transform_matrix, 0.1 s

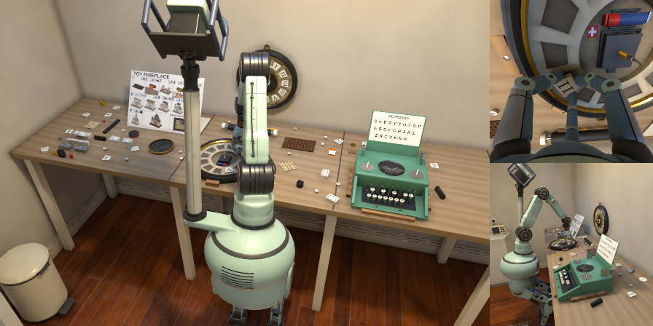R 364 167 827, -1 4 -100, 55 84 3, 28, tips 0 -24 147, 12 7 144, -23 15 148. Base. Camera -1026 -259 1858, 77 23 -60, 27 -96 -2
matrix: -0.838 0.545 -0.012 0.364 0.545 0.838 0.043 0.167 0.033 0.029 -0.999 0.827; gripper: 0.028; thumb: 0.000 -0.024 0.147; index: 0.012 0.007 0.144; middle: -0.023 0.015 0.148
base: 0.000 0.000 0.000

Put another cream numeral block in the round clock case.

matrix: -0.849 0.529 0.023 0.365 0.528 0.849 -0.016 0.168 -0.028 -0.002 -1.000 0.824; gripper: 0.013; thumb: 0.000 -0.017 0.145; index: 0.013 0.007 0.144; middle: -0.016 0.006 0.144
